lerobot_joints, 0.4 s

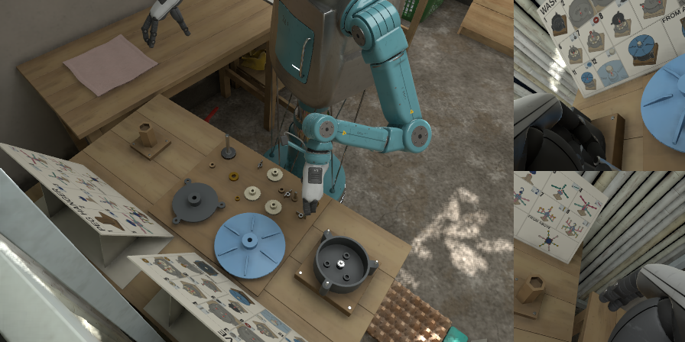R joints 123 44 -110 124 68 -72 84, 475 -159 311, 0 0 -100, 100 0 0, 96, tips 15 -12 123, 21 106 124, 4 106 125. L joints -9 40 10 132 5 -101 68, 351 453 123, 2 5 -100, -51 -86 -5, 0, tips 18 -35 106, 19 -54 108, 6 -44 66. Torso joints 333. Camera 709 821 973, -28 -51 -81, -88 48 1
{"right_j1.pos": 123.1, "right_j2.pos": 44.2, "right_j3.pos": -110.1, "right_j4.pos": 123.8, "right_j5.pos": 68.1, "right_j6.pos": -72.1, "right_j7.pos": 84.4, "right_grip.pos": 100, "right_thumb_x.pos": 15.0, "right_thumb_y.pos": -12.0, "right_thumb_z.pos": 123.1, "right_index_x.pos": 21.2, "right_index_y.pos": 105.6, "right_index_z.pos": 124.3, "right_middle_x.pos": 4.0, "right_middle_y.pos": 106.3, "right_middle_z.pos": 125.3, "left_j1.pos": -9.0, "left_j2.pos": 39.6, "left_j3.pos": 10.0, "left_j4.pos": 132.0, "left_j5.pos": 4.8, "left_j6.pos": -101.4, "left_j7.pos": 67.6, "left_grip.pos": 0, "left_thumb_x.pos": 17.7, "left_thumb_y.pos": -34.7, "left_thumb_z.pos": 106.1, "left_index_x.pos": 18.8, "left_index_y.pos": -53.6, "left_index_z.pos": 108.0, "left_middle_x.pos": 6.4, "left_middle_y.pos": -44.3, "left_middle_z.pos": 66.2, "t1.pos": 333.4}

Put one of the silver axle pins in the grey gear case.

{"right_j1.pos": 123.1, "right_j2.pos": 44.2, "right_j3.pos": -110.2, "right_j4.pos": 123.8, "right_j5.pos": 68.1, "right_j6.pos": -72.1, "right_j7.pos": 84.4, "right_grip.pos": 100, "right_thumb_x.pos": 15.0, "right_thumb_y.pos": -12.0, "right_thumb_z.pos": 123.1, "right_index_x.pos": 21.2, "right_index_y.pos": 105.6, "right_index_z.pos": 124.3, "right_middle_x.pos": 4.0, "right_middle_y.pos": 106.3, "right_middle_z.pos": 125.3, "left_j1.pos": -13.7, "left_j2.pos": 44.7, "left_j3.pos": 25.3, "left_j4.pos": 118.7, "left_j5.pos": 16.9, "left_j6.pos": -85.8, "left_j7.pos": 55.9, "left_grip.pos": 0, "left_thumb_x.pos": 17.9, "left_thumb_y.pos": -37.3, "left_thumb_z.pos": 105.0, "left_index_x.pos": 19.7, "left_index_y.pos": -51.2, "left_index_z.pos": 106.7, "left_middle_x.pos": 6.4, "left_middle_y.pos": -43.8, "left_middle_z.pos": 66.5, "t1.pos": 333.5}
